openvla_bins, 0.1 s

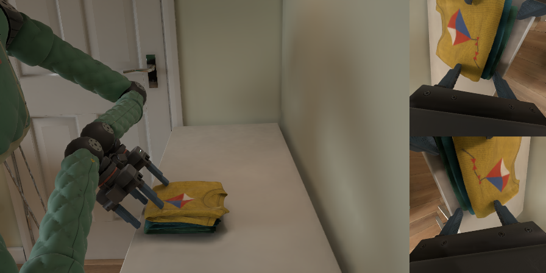R -141 190 968, 68 70 22, 73 -64 -23, 72. L -139 149 1079, 68 69 22, -73 64 23, 72. Base. Camera 1314, -5 -94 -34

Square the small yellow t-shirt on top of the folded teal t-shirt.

130 128 128 128 128 128 166 129 129 128 128 128 128 167 128 128 128
